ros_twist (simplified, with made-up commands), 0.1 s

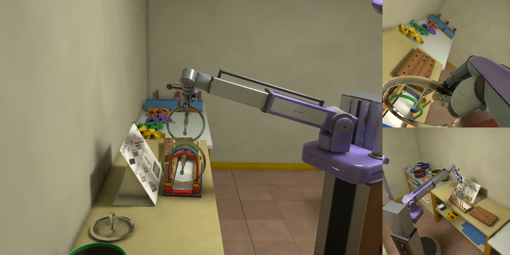R 595 -454 1221, -10 -14 -98, -53 -83 17, 0, tips 13 44 120, 23 58 122, 6 59 122, -8 28 64, -17 31 56. Base. Camera 1443 1068 1659, -48 -83 -29, -87 49 2

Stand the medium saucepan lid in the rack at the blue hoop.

twist: {linear: {x: 0.009, y: 0.008, z: -0.039}, angular: {x: -0.08, y: 0.01, z: -0.17}}
gripper: {position: 0.000}
thumb: {thumb_x: 0.000, thumb_y: 0.000, thumb_z: 0.000}
index: {index_x: 0.000, index_y: 0.000, index_z: 0.000}
middle: {middle_x: 0.000, middle_y: 0.000, middle_z: 0.000}
ring: {ring_x: 0.000, ring_y: 0.000, ring_z: 0.000}
little: {little_x: 0.000, little_y: 0.000, little_z: 0.000}
cmd_vel: {linear: {x: 0.000, y: 0.000}, angular: {z: 0.00}}
